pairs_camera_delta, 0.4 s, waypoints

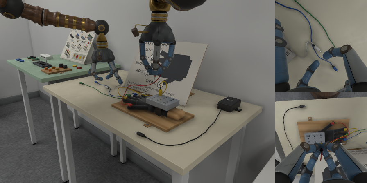R 68 -82 815, -4 95 32, 9 -32 94, 5, tips 0 -11 178, 12 0 179, -1 14 179, -13 0 178. L -188 -67 1187, 1 94 33, -71 24 -66, 21, tips 0 20 162, 144 0 159, 0 -21 163, -145 0 158. Base. Camera 373, 0 -94 -33

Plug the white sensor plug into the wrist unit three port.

R: position x=-1 y=+36 z=+13 rotation rx=+0.4 ry=-1.9 rz=-3.1 grip=-5 thumb thumb_x=+0 thumb_y=+18 thumb_z=-12 index index_x=-29 index_y=+0 index_z=-20 middle middle_x=+1 middle_y=-28 middle_z=-19 ring ring_x=+27 ring_y=+0 ring_z=-19 | L: position x=+0 y=+0 z=+0 grip=-1 thumb thumb_x=+0 thumb_y=-1 thumb_z=+0 index index_x=+2 index_y=+0 index_z=-2 middle middle_x=+0 middle_y=+0 middle_z=+0 ring ring_x=+0 ring_y=+0 ring_z=+0 | base forward=+0 left=+0 turn_left=+0.0
